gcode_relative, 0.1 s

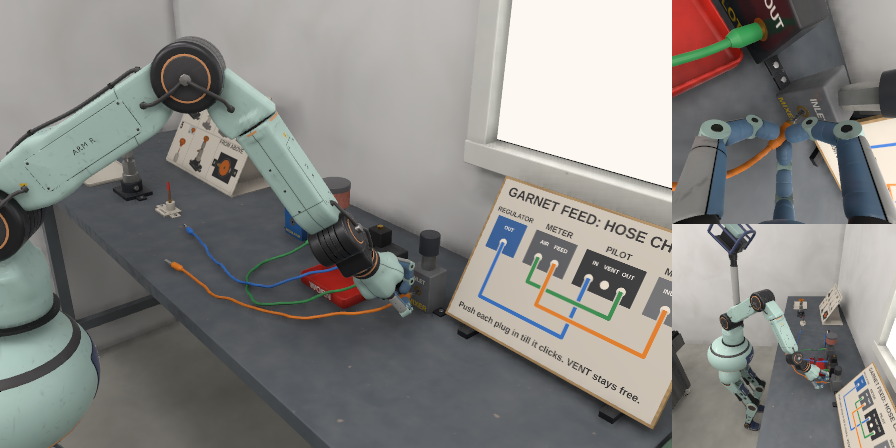R 615 -233 894, 69 9 -72, 47 -81 34, 10, tips 0 -14 132, 9 5 130, -13 8 132. Base. Camera -89 -1036 1533, 51 75 -42, 83 -56 0

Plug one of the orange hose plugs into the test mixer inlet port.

G91 G1 X1.4 Y0.3 Z-0.2 A0.0 B0.0 C0.0 S0.0
M100 (middle) 1.0 -0.8 -1.7
